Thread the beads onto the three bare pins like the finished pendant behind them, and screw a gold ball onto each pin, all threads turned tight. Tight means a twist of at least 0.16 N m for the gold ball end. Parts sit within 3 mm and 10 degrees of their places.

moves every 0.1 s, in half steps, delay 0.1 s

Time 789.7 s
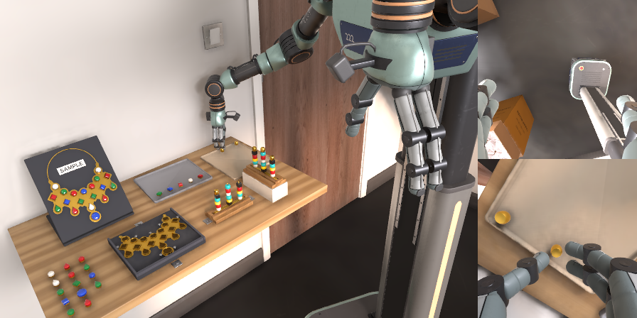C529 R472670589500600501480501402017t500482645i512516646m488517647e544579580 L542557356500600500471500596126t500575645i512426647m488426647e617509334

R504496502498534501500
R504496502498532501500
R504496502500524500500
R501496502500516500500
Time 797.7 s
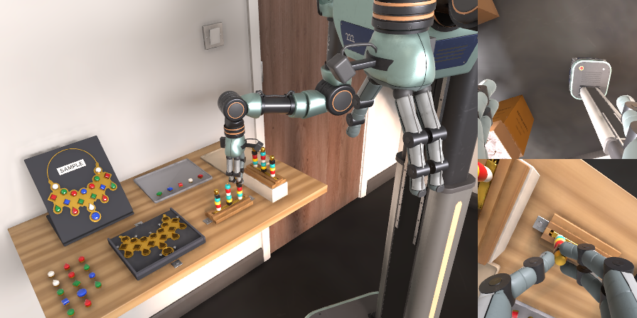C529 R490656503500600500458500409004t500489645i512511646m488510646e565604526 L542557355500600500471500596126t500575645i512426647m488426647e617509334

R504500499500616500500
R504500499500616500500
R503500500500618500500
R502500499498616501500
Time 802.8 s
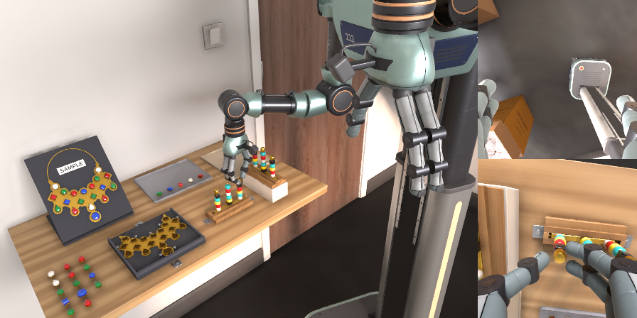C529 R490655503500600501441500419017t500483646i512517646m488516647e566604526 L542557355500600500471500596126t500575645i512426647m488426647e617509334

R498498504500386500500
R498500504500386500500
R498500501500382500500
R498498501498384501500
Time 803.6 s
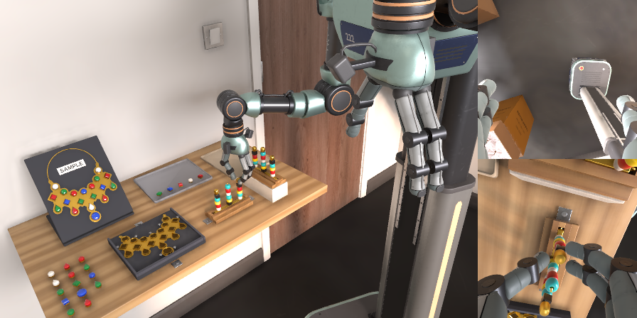C529 R489655503500600500587500451017t500483646i512517646m488516647e564604526 L542557355500600500471500596126t500575645i512426647m488426647e617509334

R500502500500392500500
R501500502500430500500
R501500502500474500500
hold
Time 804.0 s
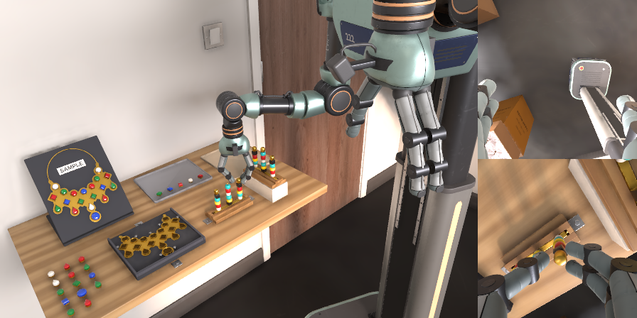C529 R488656502500600500599500510017t500483646i512517646m488516647e564604526 L542557355500600500471500596126t500575645i512426647m488426647e617509334

hold
Rt500505500i500496500m500496500
Rt500506500m500495500
Rt500506500i500495500m500495500
Rt500506500i500495500m500494500
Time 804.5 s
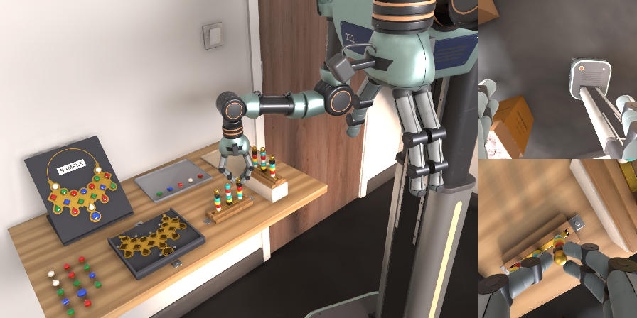C529 R488656502500600500599500510009t500487646i512514646m488513647e564604526 L542557355500600500471500596126t500575645i512426647m488426647e617509334

Rt500501500i500495500m500497500
Rt500502499i500499500m500498499
Rt500506497i500498498m500496498
Rt500509496i500496498m500494497
R501498502500506500500t500510495i500494497m500493497
R501498504500546500500t500509496
R502498506498590501500
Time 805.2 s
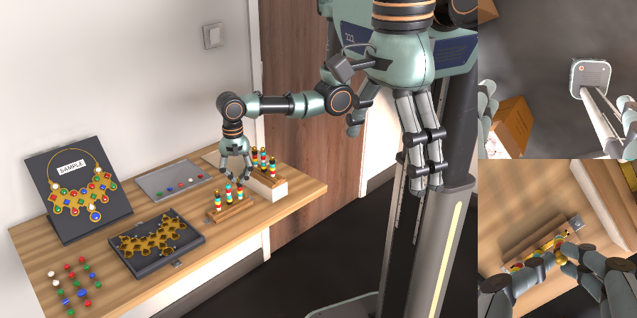C529 R488656502500600500600500509004t500490645i512512646m488510646e564604526 L542557355500600500471500596126t500575645i512426647m488426647e617509334

R502500506498612501500i500494498
R504500505500616500500
R504500505500616500500
R504500505500614500500
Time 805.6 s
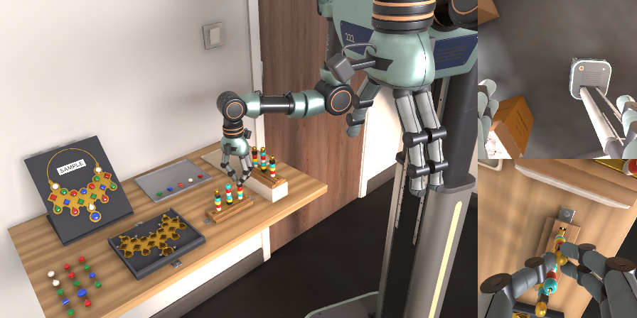C529 R489656503500600500580500440003t500490645i512511646m488510646e564604527 L542557355500600500471500596126t500575645i512426647m488426647e617509334

R502500503500614500500
R504500502500616500500
R506500501500616500500
R506498501500618500500i500495498
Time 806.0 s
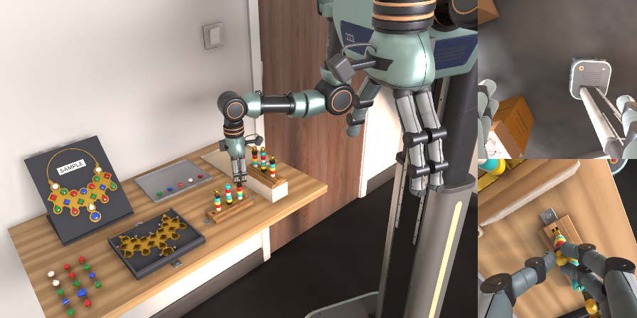C529 R489656503500600500510500401003t500490645i512511646m488510646e565604527 L542557355500600500471500596126t500575645i512426647m488426647e617509334

R504498502500616500500i500494498
R504500502500614500500
R503500500500616500500
R504498499500616500500
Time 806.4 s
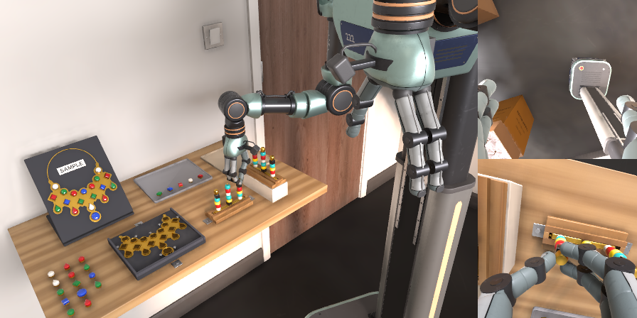C529 R490656503500600500425500434003t500490645i512511646m488510646e566604526 L542557355500600500471500596126t500575645i512426647m488426647e617509334

R502498499500616500500
R502500499500614500500
R502500499500616500500
R502498499498616501500
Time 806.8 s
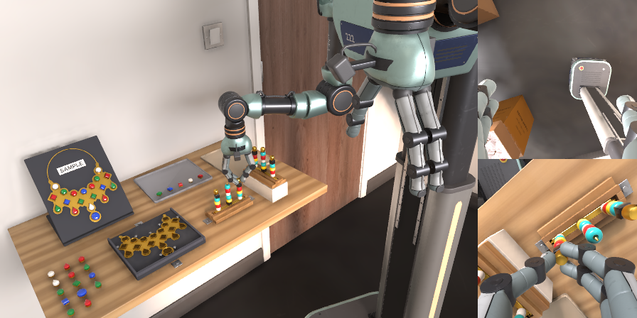C529 R490656502500600500401500513003t500490645i512511646m488510646e566604525 L542557355500600500471500596126t500575645i512426647m488426647e617509334

R499498498500616500500
R500500500500616500500
R498500501500618500500
R498498501500618500500
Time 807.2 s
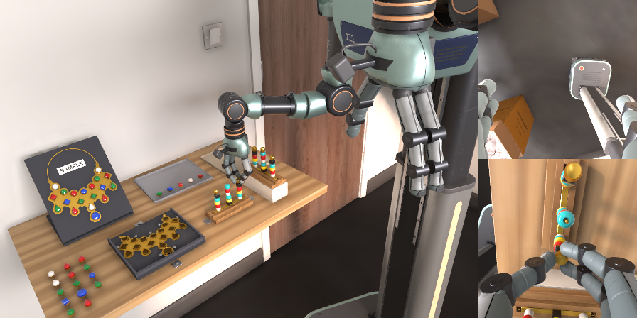C529 R490656502501600500434500575003t500490645i512511646m488510646e565604525 L542557355500600500471500596126t500575645i512426647m488426647e617509334

R498498501500618500500
R498498501500616500500
R497498502500618500500t500507497i500495498m500495498
R498498504501616502500t500508497i500494498m500494498
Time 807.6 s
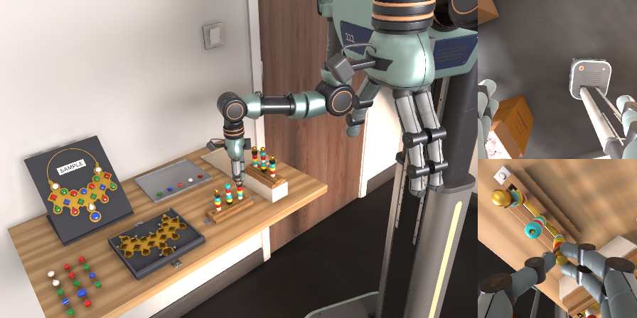C529 R489656502501600500513500599003t500490645i512511646m488510646e565604525 L542557355500600500471500596126t500575645i512426647m488426647e617509334

R498498504501614502500
R498498504500608500500
R501498504498570501500
hold
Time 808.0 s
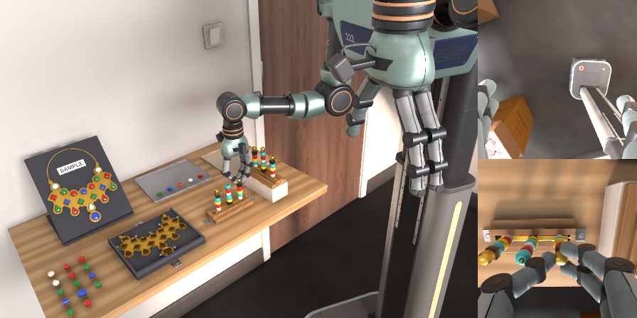C529 R489656502500600500582500558003t500490645i512511646m488510646e564604525 L542557355500600500471500596126t500575645i512426647m488426647e617509334

R501500504500504500500
R500500503
hold
R501498502t500506497i500496498m500495498
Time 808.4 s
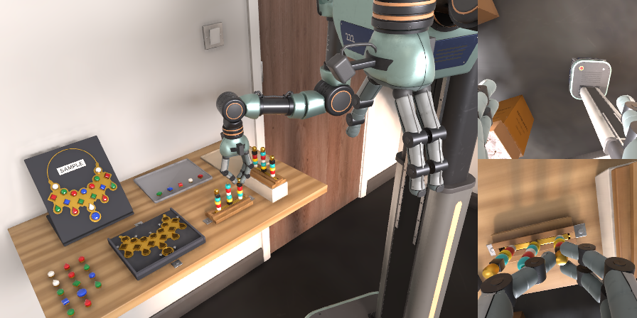C529 R488656502500600500588500547003t500490645i512511646m488510646e564604526 L542557355500600500471500596126t500575645i512426647m488426647e617509334

Rt500502499i500498499m500498499
Rt500499500i500501500m500501500
Rt500498500i500502500m500502500
Rt500497500i500503500m500503500
Rt500496500i500504500m500504500
Rt500495500i500506500m500506500
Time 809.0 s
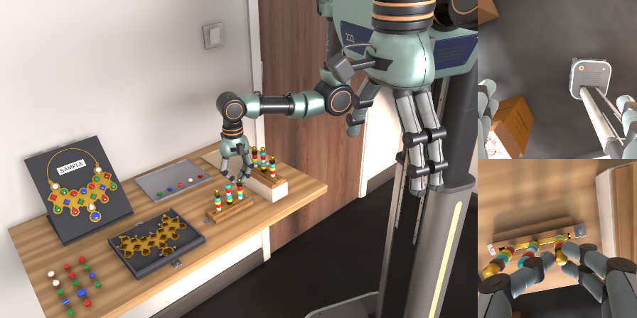C529 R488656502500600500588500547008t500488646i512513646m488512646e564604526 L542557355500600500471500596126t500575645i512426647m488426647e617509334

Rt500496500m500505500
Rt500497500i500501500m500502500
Ri500499500
R501500502500492500500m500499500
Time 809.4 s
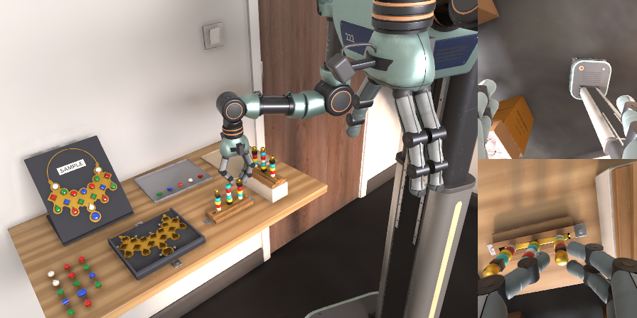C529 R488656502500600500588500547018t500483646i512518646m488517646e564604526 L542557355500600500471500596126t500575645i512426647m488426647e617509334

R503496500500454500500
R503494500500412500500
R504494502500388500500
R506496501500384500500
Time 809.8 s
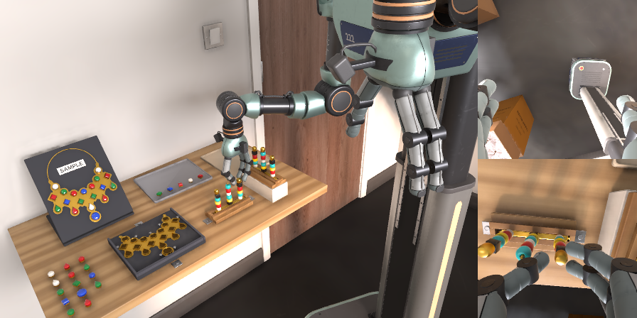C529 R489655502500600500552500586017t500482646i512517646m488517646e564604525 L542557355500600500471500596126t500575645i512426647m488426647e617509334

R506496501500384500500
R504498502500384500500
R504498502499382498500
R504500502499382498500
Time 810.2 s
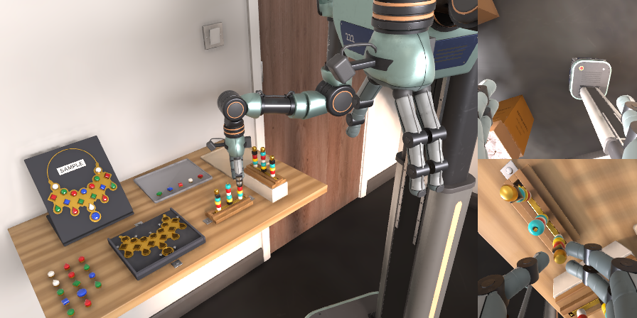C529 R489655502500600501481499598017t500482646i512517646m488517646e565604525 L542557355500600500471500596126t500575645i512426647m488426647e617509334

R504500505498384501500
R504500505498384501500
R504498505500384500500
R502498506500384500500
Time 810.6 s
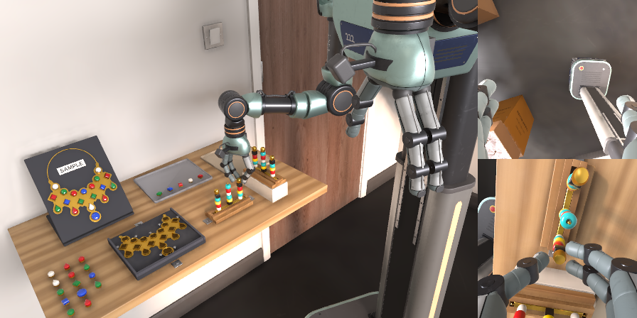C529 R490655502500600500409500542017t500482646i512517646m488517646e566604525 L542557355500600500471500596126t500575645i512426647m488426647e617509334

R501498504500382500500
R501498504500384500500
R501498504500386500500
R499500506500386500500
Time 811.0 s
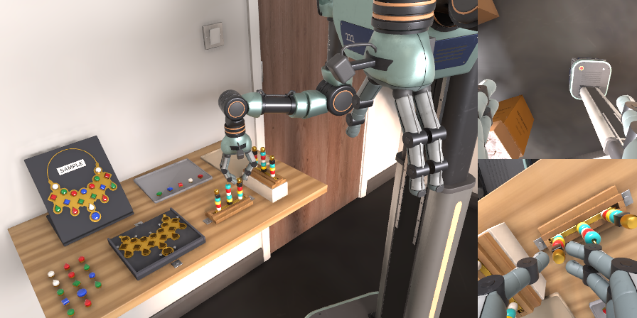C529 R490655503500600500405500469017t500482646i512517646m488517646e566604526 L542557355500600500471500596126t500575645i512426647m488426647e617509334

R499500506500384500500
R499500506500384500500
R498498504500384500500
R498498504500384500500
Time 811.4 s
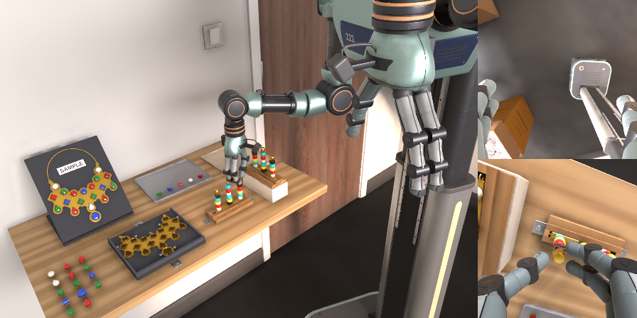C529 R490655503500600500460500409017t500482646i512517646m488517646e565604526 L542557355500600500471500596126t500575645i512426647m488426647e617509334

R498498501500384500500
R498500501500384500500
R498500501500384500500
R498498501500386500500
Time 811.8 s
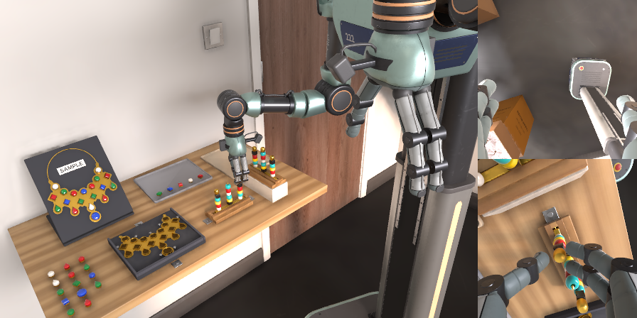C529 R489655503500600500541500409017t500482646i512517646m488517646e565604527 L542557355500600500471500596126t500575645i512426647m488426647e617509334

R500500500500384500500
R500502500500386500500
R500502500500386500500
R499502498500390500500
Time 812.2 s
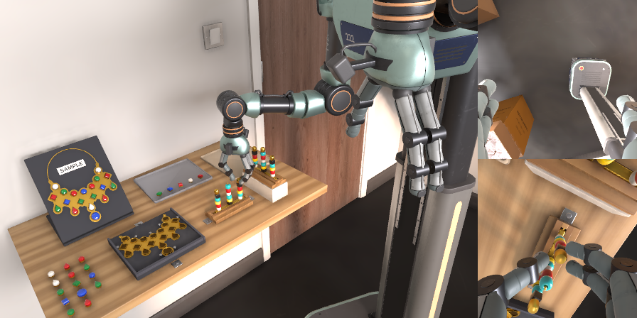C529 R489655503500600500595500469017t500482646i512517646m488517646e564604526 L542557355500600500471500596126t500575645i512426647m488426647e617509334

R502500499500430500500
R501500502500474500500
hold
hold
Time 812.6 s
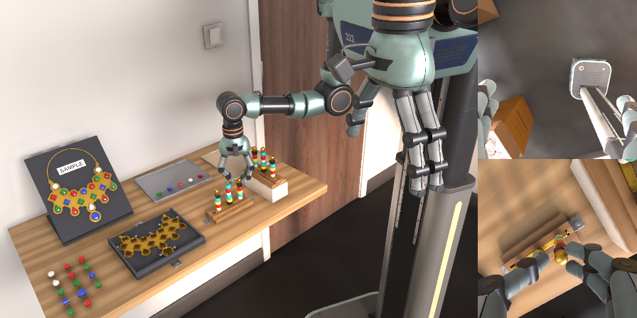C529 R488656502500600500599500511017t500482646i512517646m488517646e564604526 L542557355500600500471500596126t500575645i512426647m488426647e617509334

Rt500505500i500497500m500496500
R501498502i500496500
Rt500505500i500496500m500495500
Rt500505500i500496500m500495500
Rt500505500i500496500m500495500
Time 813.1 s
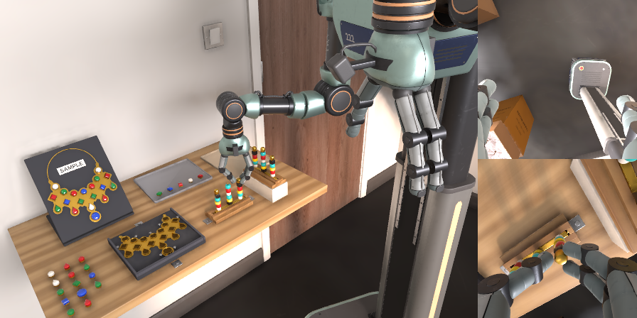C529 R488656502500600500599500511009t500487646i512514646m488513647e564604526 L542557355500600500471500596126t500575645i512426647m488426647e617509334

Rt500503500i500501500m500499500
Rt500503498i500498499m500498499
Rt500506497i500495498m500496498
R502500503500508500500t500507496i500493497m500494497
R502500503500546500500t500505497i500495498m500496498
